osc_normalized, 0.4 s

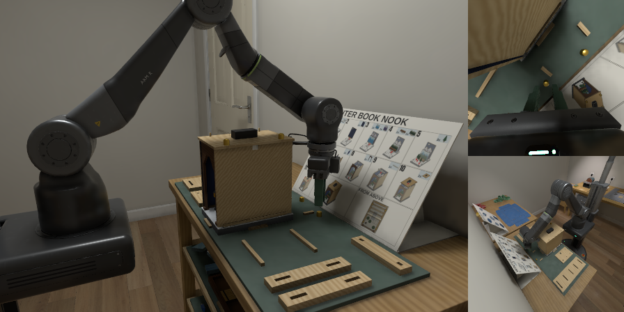R 640 -121 57, 0 -1 -100, 72 70 0, 25. Base. Camera 143 -770 377, 36 90 -24, 92 -38 -3

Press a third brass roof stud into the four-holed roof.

[0.002, 0.000, -0.168, 0.000, 0.000, 0.000, 0.55, 0.000, 0.000, 0.000]
